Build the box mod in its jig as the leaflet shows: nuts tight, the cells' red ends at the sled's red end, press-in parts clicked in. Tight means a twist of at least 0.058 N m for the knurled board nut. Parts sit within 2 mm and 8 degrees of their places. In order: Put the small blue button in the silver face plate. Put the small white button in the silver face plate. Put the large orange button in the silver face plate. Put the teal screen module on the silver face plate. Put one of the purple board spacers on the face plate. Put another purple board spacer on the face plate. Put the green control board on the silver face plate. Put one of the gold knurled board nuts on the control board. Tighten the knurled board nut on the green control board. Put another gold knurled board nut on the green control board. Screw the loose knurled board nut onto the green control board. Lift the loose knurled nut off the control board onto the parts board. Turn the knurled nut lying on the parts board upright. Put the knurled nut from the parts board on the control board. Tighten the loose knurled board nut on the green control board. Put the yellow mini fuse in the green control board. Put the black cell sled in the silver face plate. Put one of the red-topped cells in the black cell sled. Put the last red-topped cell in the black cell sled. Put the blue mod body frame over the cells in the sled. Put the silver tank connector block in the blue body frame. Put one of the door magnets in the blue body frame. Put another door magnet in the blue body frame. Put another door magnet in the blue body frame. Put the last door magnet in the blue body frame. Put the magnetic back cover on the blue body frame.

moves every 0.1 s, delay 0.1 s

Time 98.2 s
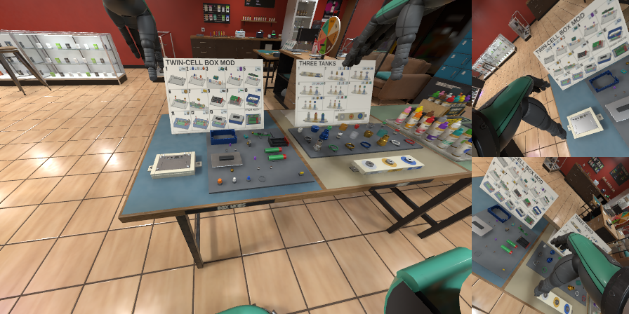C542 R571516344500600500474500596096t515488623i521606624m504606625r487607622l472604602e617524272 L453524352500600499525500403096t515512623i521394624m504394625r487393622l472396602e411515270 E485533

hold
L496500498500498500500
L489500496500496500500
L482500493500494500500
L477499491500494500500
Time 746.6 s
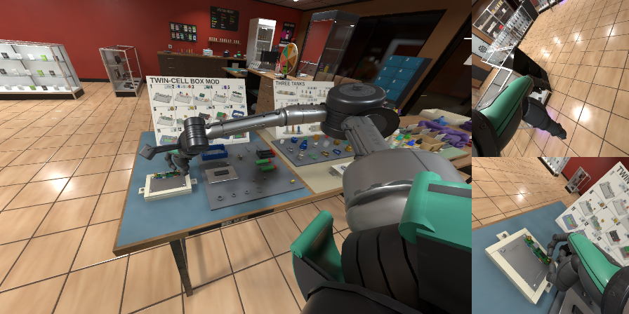C536 R460588347496600503438495578002t510535605i527558607m506544572r490540565l479540559e561521330 L366524246500600499595500470096t515512623i521394624m504394625r487393622l472396602e391525169 E460530

Rt503506500i497494499
Rt505507499i496493498
Rt505504499
Ri497496498
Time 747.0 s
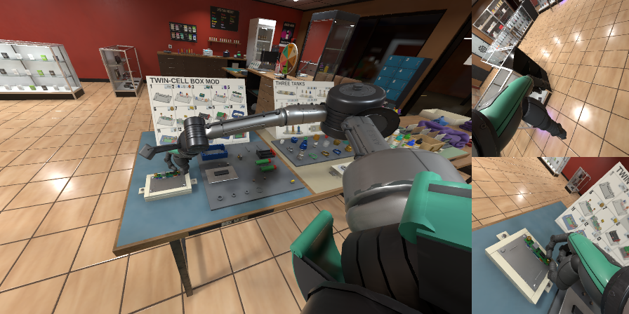C536 R460588347496600504438494578000t511539606i526553608m506544572r490540565l479540559e561521330 L366524246500600499595500470096t515512623i521394624m504394625r487393622l472396602e391525169 E460530

Rt505503498
Rt505503498i496497498
Rt505503497i496497497
Rt506503497i496497497
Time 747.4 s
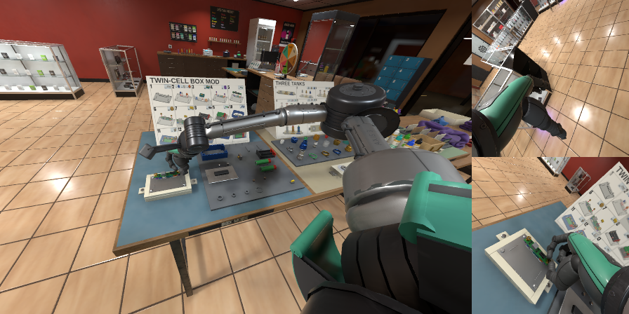C536 R460588347495600503438494578000t514537606i523555608m506544572r490540565l479540559e561521330 L365524246500600499595500470096t515512623i521394624m504394625r487393622l472396602e391525169 E460530

Rt506504497i497496497
hold
Rt504505498
Rt502499500i500501500
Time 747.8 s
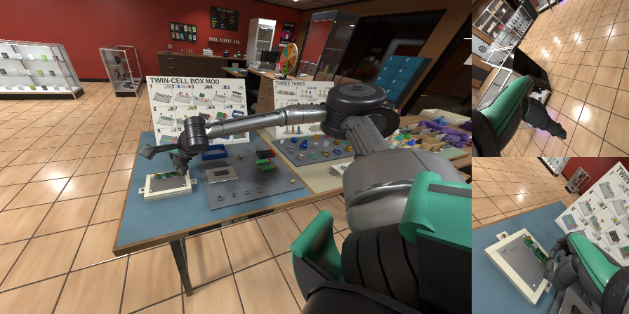C536 R460588347496600503438495578000t518536606i519555608m506544572r490540565l479540559e561521330 L366524246500600499595500470096t515512623i521394624m504394625r487393622l472396602e391525169 E460530

Rt502498499i499504500
Rt501497500i499505500
Rt497498500i502503500
Rt493499500i506500500
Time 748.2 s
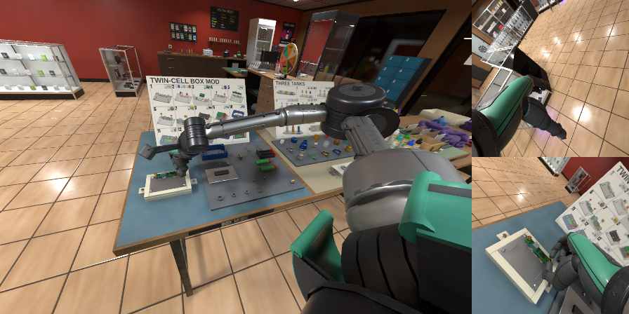C536 R460588347496600503438495578003t520534605i518559608m506544572r490540565l479540559e561521330 L365524246500600499595500470096t515512623i521394624m504394625r487393622l472396602e391525169 E460530

Rt490501500i509497500
Rt491502500
Rt496503500i502496500
Rt501505500i498494499
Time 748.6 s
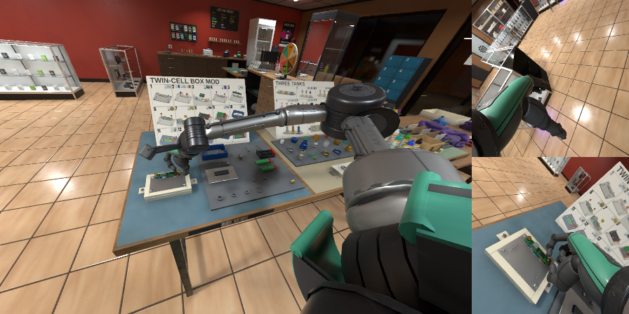C536 R460588347496600503438495578000t508535606i527557608m506544572r490540565l479540559e561521330 L365524246500600499595500470096t515512623i521394624m504394625r487393622l472396602e391525169 E460530

Rt505507499i496493498
Rt505505499
hold
Rt505503498i497496498
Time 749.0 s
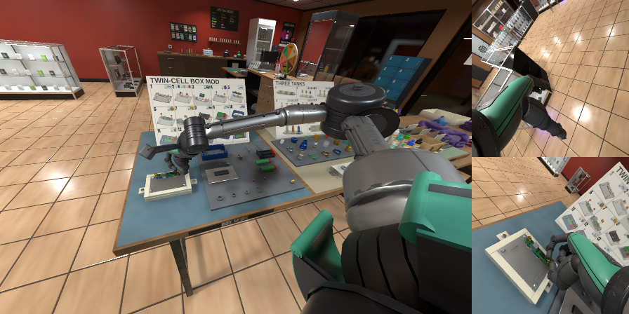C536 R460588347496600504438494578000t511538606i525554608m506544572r490540565l479540559e561521330 L366524246500600499595500470096t515512623i521394624m504394625r487393622l472396602e391525169 E460530

Rt505503498
Rt505503497i496497497
Rt505504497
Rt505504497i496496497
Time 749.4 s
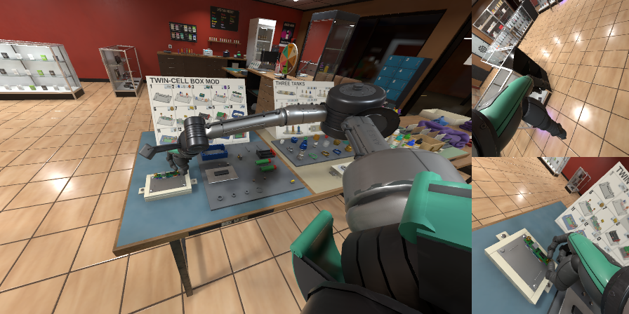C536 R460588347496600503438495578000t514536606i522555608m506544572r490540565l479540559e561521330 L366524246500600499595500470096t515512623i521394624m504394625r487393622l472396602e391525169 E460530

Rt505504498i498496498
hold
Rt503500500i499500500
Rt503498500i499503500
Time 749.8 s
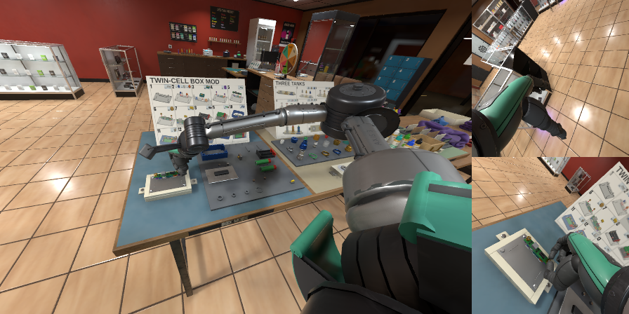C536 R460588347496600503438494578000t517536606i519555608m506544572r490540565l479540559e561521330 L366524246500600499595500470096t515512623i521394624m504394625r487393622l472396602e391525169 E460530

Ri499505500
Rt499498500i501504500
Rt495499500i505502500
Rt490500500i508498500
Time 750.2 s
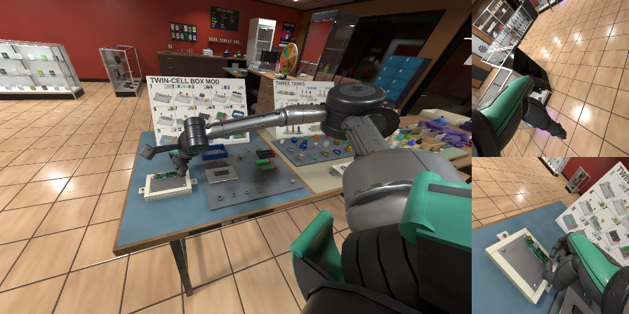C536 R460588347496600503438495578003t519534606i519560608m506544572r490540565l479540559e561521330 L366524246500600499595500470096t515512623i521394624m504394625r487393622l472396602e391525169 E460530

Rt490502500i508497500
Rt494503500i504496500
Rt500504499i500495499
Rt504506499i497493498
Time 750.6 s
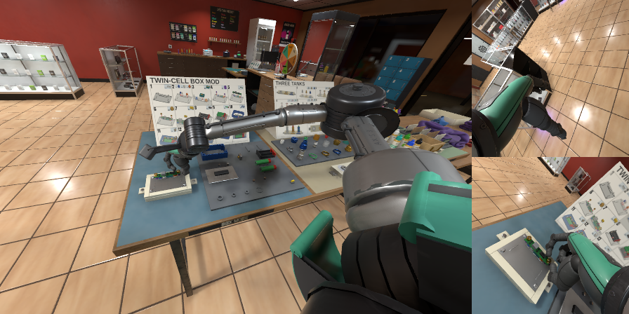C536 R460588347496600503438495578000t509536606i527556608m506544572r490540565l479540559e561521330 L365524246500600499595500470096t515512623i521394624m504394625r487393622l472396602e391525169 E460530

Rt505506499i496493498
Rt504503500i497496499
Rt504503499
Rt505503498i497497497
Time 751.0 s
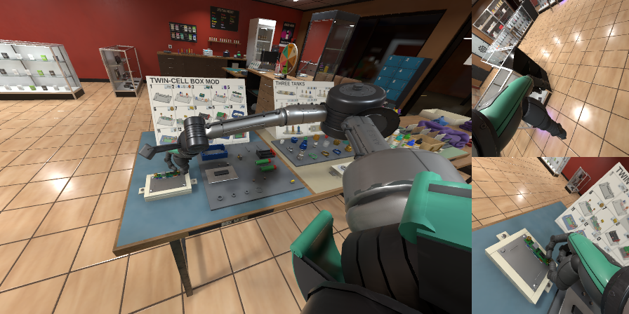C536 R460588347495600504438494578000t511538606i525553608m506544572r490540565l479540559e561521330 L366524246500600499595500470096t515512623i521394624m504394625r487393622l472396602e391525169 E460530

Rt505503498i496497497
Rt506503497i496497497
Rt506503497i496496497
Rt506504497
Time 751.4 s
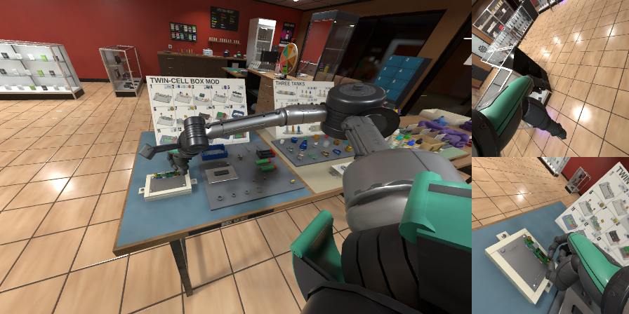C536 R460588347496600503438494578000t515536606i522555608m506544572r490540565l479540559e561521330 L365524246500600499595500470096t515512623i521394624m504394625r487393622l472396602e391525169 E460530

Ri499496498
Rt503505498
Rt502499500i499502500
Rt503497500i499505500
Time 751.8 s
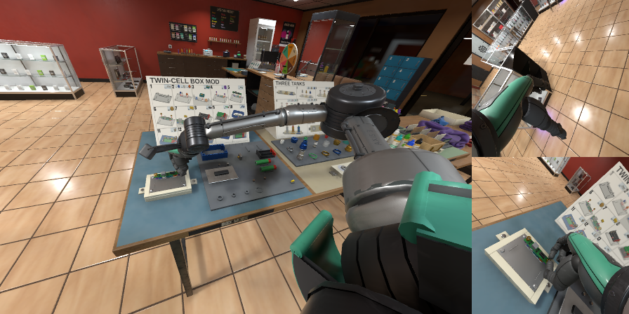C536 R460588347496600503438495578000t518536606i519556608m506544572r490540565l479540559e561521330 L366524246500600499595500470096t515512623i521394624m504394625r487393622l472396602e391525169 E460530

Rt501497500
Rt497498500i503503500
Rt492500500i507499500
Rt490502500i509497500
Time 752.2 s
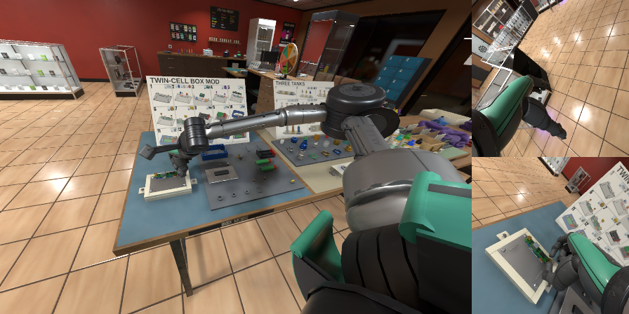C536 R460588347496600503438495578004t516534606i522560608m506544572r490540565l479540559e561521330 L366524246500600499595500470096t515512623i521394624m504394625r487393622l472396602e391525169 E460530

Rt492502500i506496500
Rt497504500i501495499
Rt502505499i497494498
Rt505507499i496493498
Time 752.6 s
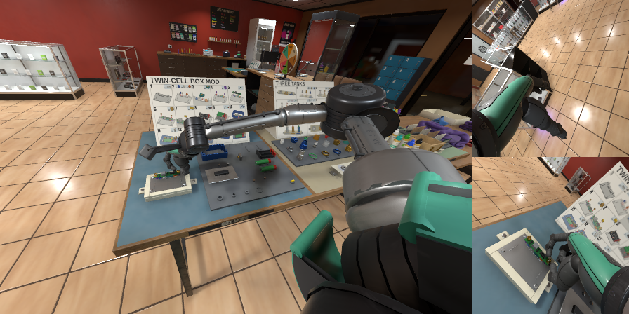C536 R460588347496600503438495578000t510537606i526554607m506544572r490540565l479540559e561521330 L366524246500600499595500470096t515512623i521394624m504394625r487393622l472396602e391525169 E460530

Rt505504499
Ri497496499
hold
Rt505503498i496497498
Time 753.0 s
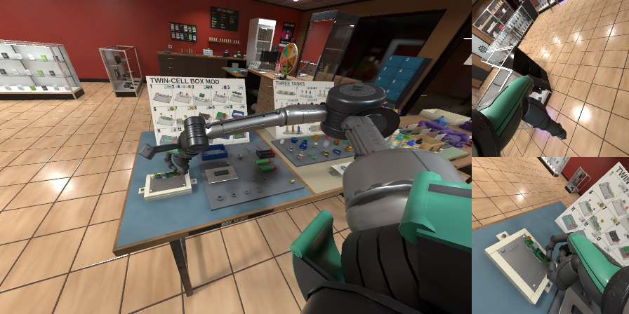C536 R460588347495600504438494578000t512537607i525554608m506544572r490540565l479540559e561521330 L365524246500600499595500470096t515512623i521394624m504394625r487393622l472396602e391525169 E460530

Rt505503497i496497497
Rt506503497
Rt506504497i497496497
Ri498496498
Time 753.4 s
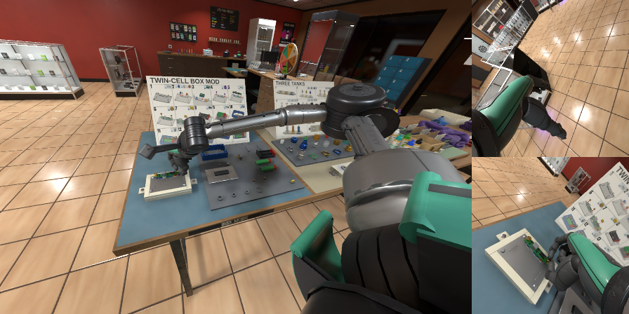C536 R460588347496600503438494578000t516536606i520555608m506544572r490540565l479540559e561521330 L366524246500600499595500470096t515512623i521394624m504394625r487393622l472396602e391525169 E460530

Rt504505498
Rt502499500i500501500
Ri500504500
Rt501497500i499505500
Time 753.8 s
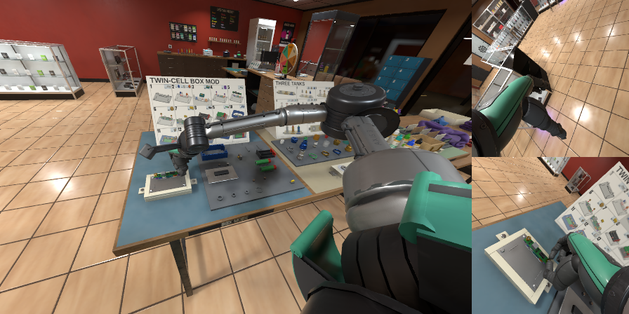C536 R460588347496600503438495578000t519536606i519556608m506544572r490540565l479540559e561521330 L366524246500600499595500470096t515512623i521394624m504394625r487393622l472396602e391525169 E460530

Rt498498500i501504500
Rt494499500i505501500
Rt491501500i509497500
Rt491502500
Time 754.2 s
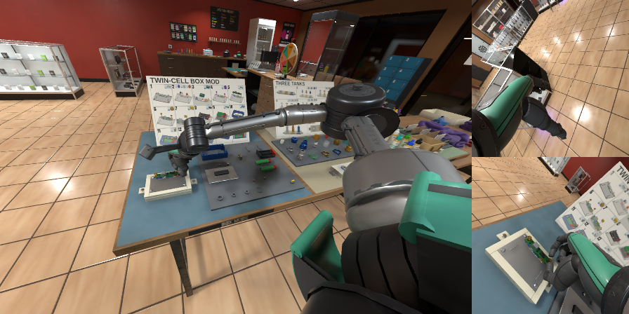C536 R460588347496600503438495578004t515534606i522560608m506544572r490540565l479540559e561521330 L366524246500600499595500470096t515512623i521394624m504394625r487393622l472396602e391525169 E460530

Rt495503500i503495500
Rt500505499i499494499
Rt504506499i496493498
Rt505505499
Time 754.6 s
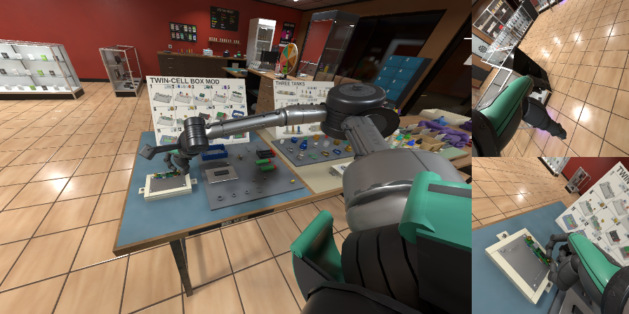C536 R460588347496600503438495578000t510538605i526553607m506544572r490540565l479540559e561521330 L366524246500600499595500470096t515512623i521394624m504394625r487393622l472396602e391525169 E460530

hold
Rt504503499i497496498
Rt505503498i497496497
Rt506503498i497497497
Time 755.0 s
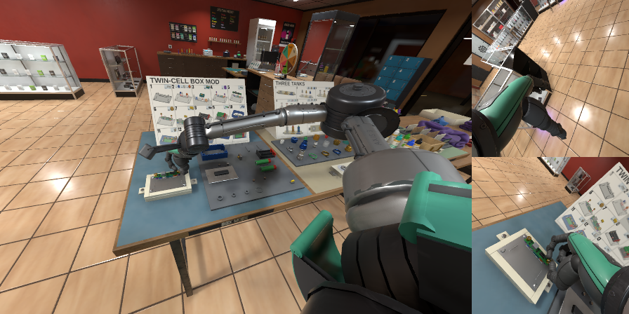C536 R460588347496600504438494578000t512537606i524554609m506544572r490540565l479540559e561521330 L365524246500600499595500470096t515512623i521394624m504394625r487393622l472396602e391525169 E460530

Ri497496497
Rt506504497i497496497
Ri497496497
Rt506504498i498496498
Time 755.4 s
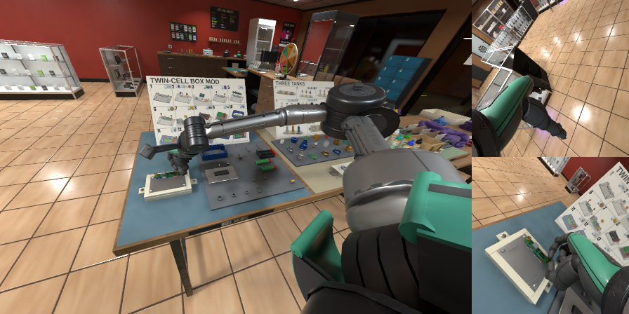C536 R460588347496600503438494578000t516536606i520556608m506544572r490540565l479540559e561521330 L365524246500600499595500470096t515512623i521394624m504394625r487393622l472396602e391525169 E460530

Rt503500500i498500500
Rt502499500i499502500
Rt502497499i499505500
Rt500497499i500504499
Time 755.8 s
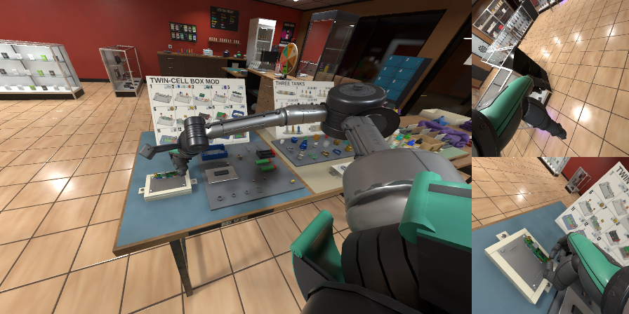C536 R460588347496600503438495578000t519536606i518557608m506544572r490540565l479540559e561521330 L365524246500600499595500470096t515512623i521394624m504394625r487393622l472396602e391525169 E460530

Rt496498500i504502500
Rt491500500i508499500
Rt490502500i509497500
Rt493503500i505496500
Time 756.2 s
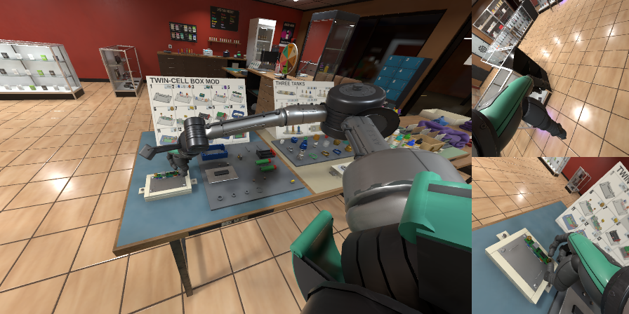C536 R460588347496600503438495578003t512534605i526559608m506544572r490540565l479540559e561521330 L366524246500600499595500470096t515512623i521394624m504394625r487393622l472396602e391525169 E460530

Rt498504500i500495499
Rt503506499i497493498
Rt505506499i496493498
Rt505504499i497496499
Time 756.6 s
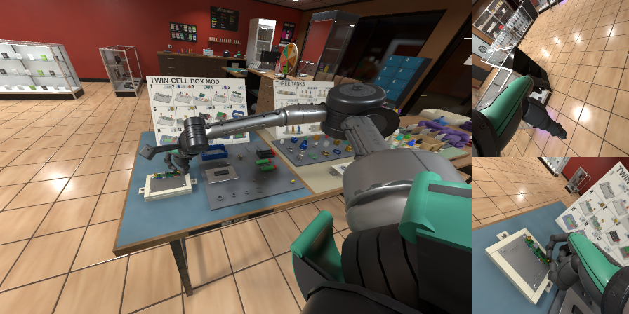C536 R460588347496600504438494578000t510538605i526553607m506544572r490540565l479540559e561521330 L366524246500600499595500470096t515512623i521394624m504394625r487393622l472396602e391525169 E460530

hold
Rt505503498i497497498
Rt505503498i496497498
Rt506503498
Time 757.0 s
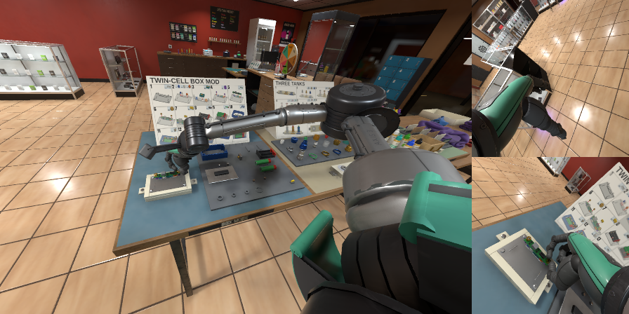C536 R460588347495600504438494578000t512537606i524554608m506544572r490540565l479540559e561521330 L365524246500600499595500470096t515512623i521394624m504394625r487393622l472396602e391525169 E460530

Rt506504497i497496497
Ri497496497
Rt505504498
hold
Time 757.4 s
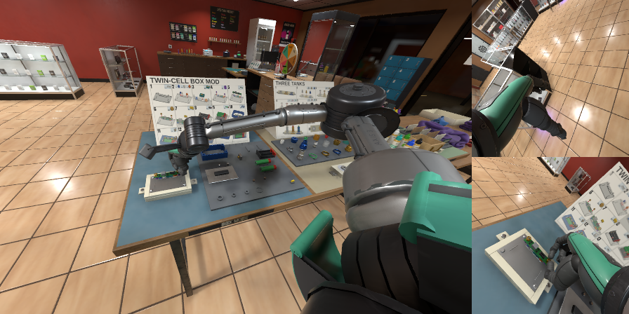C536 R460588347496600503438494578000t517536606i519555608m506544572r490540565l479540559e561521330 L365524246500600499595500470096t515512623i521394624m504394625r487393622l472396602e391525169 E460530

Rt503499500i500501500
Rt503498499i500504500
Rt502497499
Rt497498500i502504500
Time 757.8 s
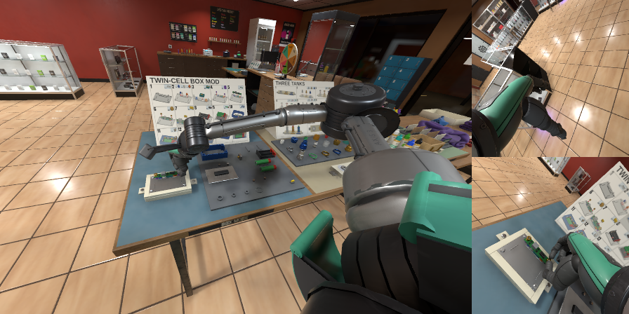C536 R460588347496600503438495578001t520535605i519558608m506544572r490540565l479540559e561521330 L365524246500600499595500470096t515512623i521394624m504394625r487393622l472396602e391525169 E460530

Rt493499500i506500500
Rt490501501i509498500
Rt491502500i507497500
Rt496503500i502496499
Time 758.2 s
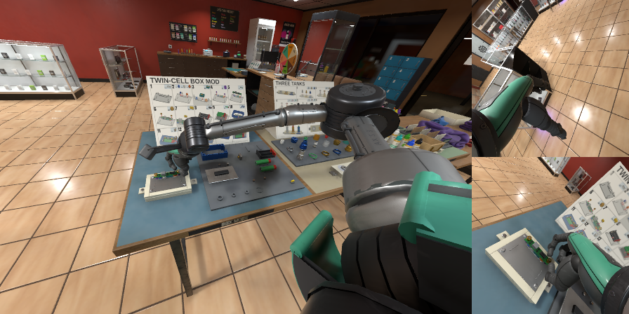C536 R460588347496600503438495578003t512534606i526558608m506544572r490540565l479540559e561521330 L366524246500600499595500470096t515512623i521394624m504394625r487393622l472396602e391525169 E460530

Rt501505499i498494499
Rt505507499i496493498
Rt505505499
hold
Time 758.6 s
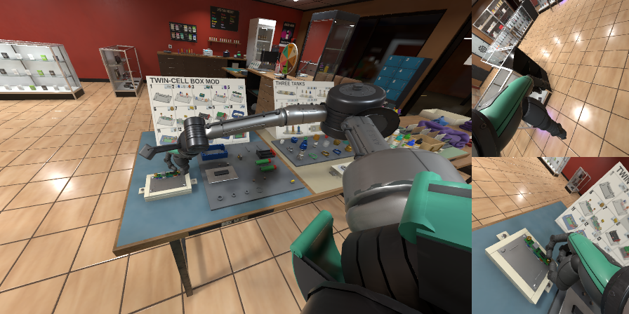C536 R460588347496600504438494578000t511538606i526553607m506544572r490540565l479540559e561521330 L366524246500600499595500470096t515512623i521394624m504394625r487393622l472396602e391525169 E460530

Rt504503499i496496498
Rt505503498i496497498
Rt506503498
Ri497496497
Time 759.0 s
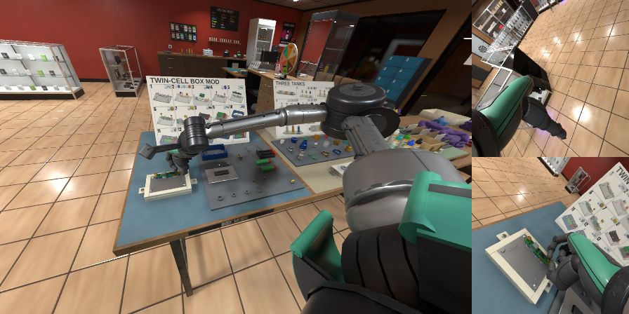C536 R460588347496600504438494578000t513537606i523555608m506544572r490540565l479540559e561521330 L365524246500600499595500470096t515512623i521394624m504394625r487393622l472396602e391525169 E460530

Rt506504497i497496497
hold
Rt504504498
Rt502499500i499500500
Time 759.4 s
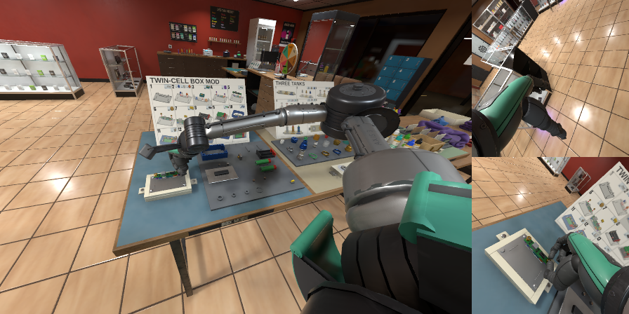C536 R460588347496600503438495578000t518536606i519556608m506544572r490540565l479540559e561521330 L365524246500600499595500470096t515512623i521394624m504394625r487393622l472396602e391525169 E460530

Rt502498500i499503500
Rt502497500i499505500
Rt499498500i500504500
Rt495499500i505501500
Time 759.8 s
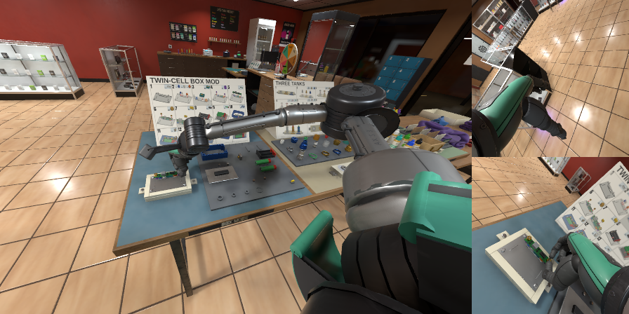C536 R460588347496600503438495578004t520534606i518560608m506544572r490540565l479540559e561521330 L365524246500600499595500470096t515512623i521394624m504394625r487393622l472396602e391525169 E460530

Rt491501500i508498500
Rt490502500i508497500
Rt494503500i504496500
Rt499504499i500495499
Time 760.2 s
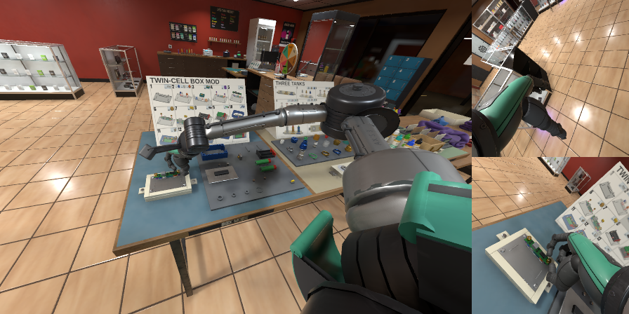C536 R460588347496600503438495578000t509535606i527557608m506544572r490540565l479540559e561521330 L366524246500600499595500470096t515512623i521394624m504394625r487393622l472396602e391525169 E460530

Rt504506499i497493498
Rt505506499i496493498
Rt504503500i497496499
hold
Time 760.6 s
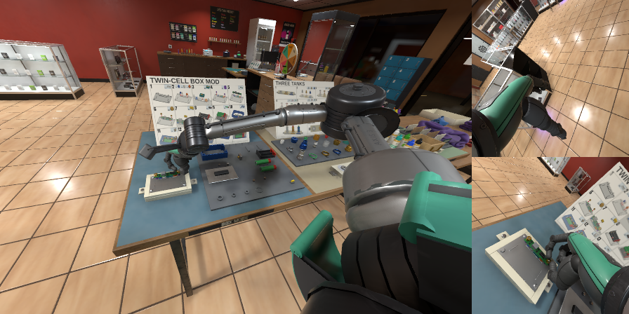C536 R460588347495600504438494578000t511538606i526553608m506544572r490540565l479540559e561521330 L366524246500600499595500470096t515512623i521394624m504394625r487393622l472396602e391525169 E460530

Rt505503498i496497497
Rt505503498
Rt506503497i496497497
Rt506503497
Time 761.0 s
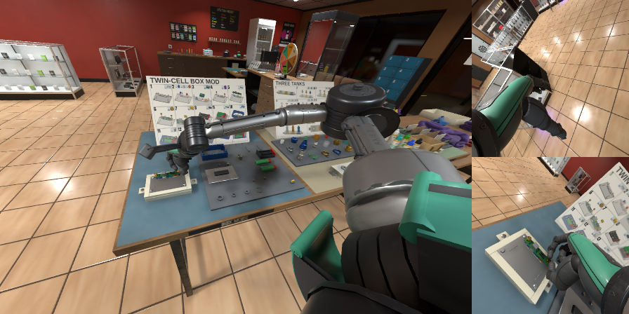C536 R460588347496600503438494578000t513537606i522555608m506544572r490540565l479540559e561521330 L365524246500600499595500470096t515512623i521394624m504394625r487393622l472396602e391525169 E460530

Rt506504497i497496497
Rt505505498
Rt504505498i500496498
Rt502499500i500502500
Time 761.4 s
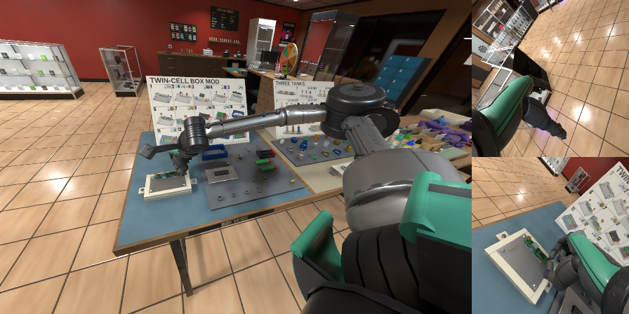C536 R460588347496600503438495578000t518536606i519555608m506544572r490540565l479540559e561521330 L366524246500600499595500470096t515512623i521394624m504394625r487393622l472396602e391525169 E460530

Rt502497499i499504500
Ri499504500
Rt497498500i503503500
Rt492500501i507500500
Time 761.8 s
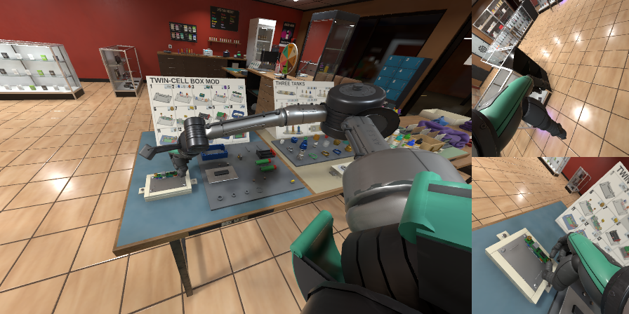C536 R460588347496600503438495578003t520534605i518559608m506544572r490540565l479540559e561521330 L365524246500600499595500470096t515512623i521394624m504394625r487393622l472396602e391525169 E460530

Rt489501501i509497500
Rt492502500i506496500
Rt497504499i501495499
Rt502506499i497494499
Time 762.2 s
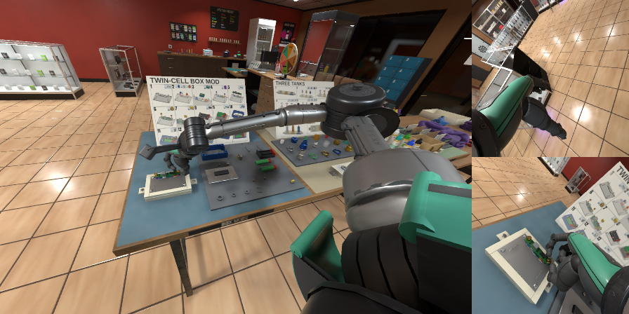C536 R460588347496600503438495578000t509535606i528556608m506544572r490540565l479540559e561521330 L366524246500600499595500470096t515512623i521394624m504394625r487393622l472396602e391525169 E460530

Rt505507499i496493498
Rt505504500
Ri497496498
Rt505503498
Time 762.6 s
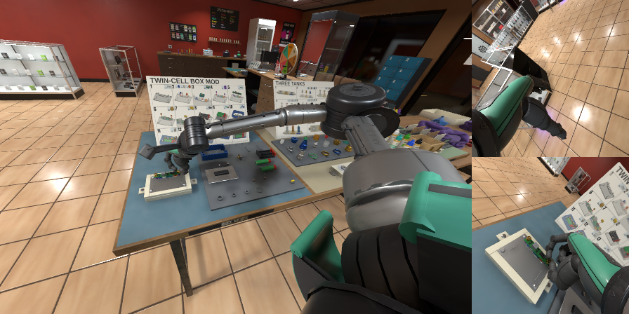C536 R460588347495600504438494578000t511538606i526553608m506544572r490540565l479540559e561521330 L366524246500600499595500470096t515512623i521394624m504394625r487393622l472396602e391525169 E460530

Rt505503498i496497497
Rt505503498
Rt506503497i497497497
Rt506504497i497496497
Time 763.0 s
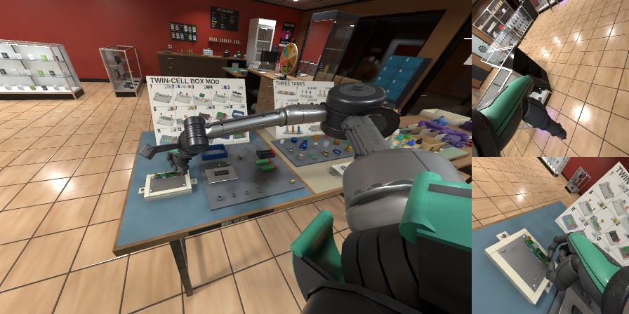C536 R460588347496600503438494578000t514537606i522555608m506544572r490540565l479540559e561521330 L366524246500600499595500470096t515512623i521394624m504394625r487393622l472396602e391525169 E460530

hold
Rt505505498
Rt502499500i499500500
Rt502498499i499503500
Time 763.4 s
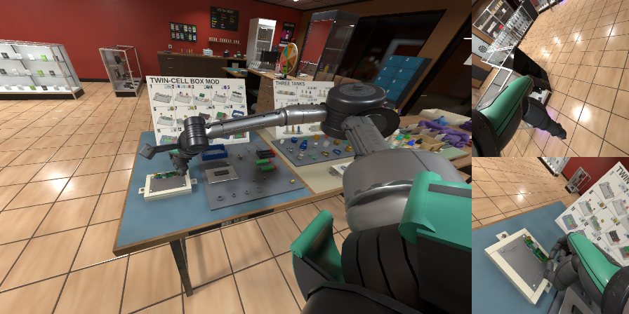C536 R460588347496600503438495578000t518536606i519556608m506544572r490540565l479540559e561521330 L366524246500600499595500470096t515512623i521394624m504394625r487393622l472396602e391525169 E460530

Rt501497499i499505500
Rt498498500i501504500
Rt494499500i505501500
Rt491501501i509498500
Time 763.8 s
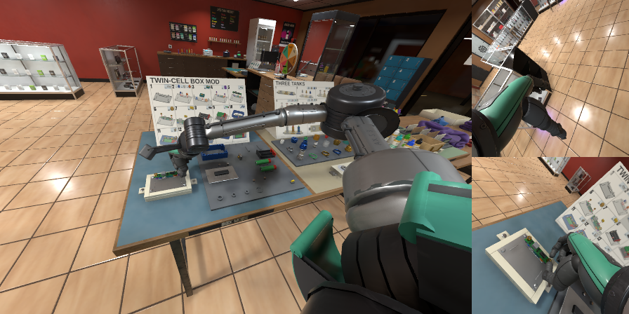C536 R460588347496600503438495578004t517534605i520560608m506544572r490540565l479540559e561521330 L366524246500600499595500470096t515512623i521394624m504394625r487393622l472396602e391525169 E460530

Rt491502500i508496500
Rt495503500i503496499
Rt500505499i499494499
Rt504506499i496493498
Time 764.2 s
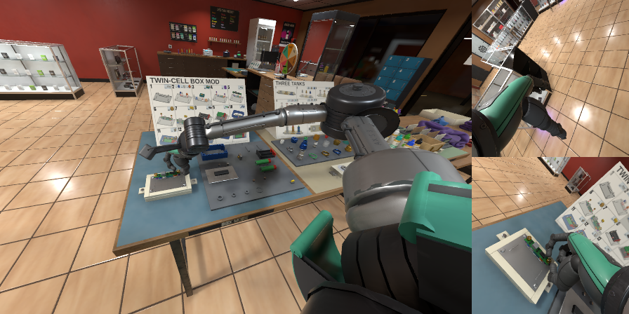C536 R460588347496600503438495578000t509536605i527556607m506544572r490540565l479540559e561521330 L365524246500600499595500470096t515512623i521394624m504394625r487393622l472396602e391525169 E460530

Rt505505499
Ri497496499
Rt505503499
Rt505503498i496497497
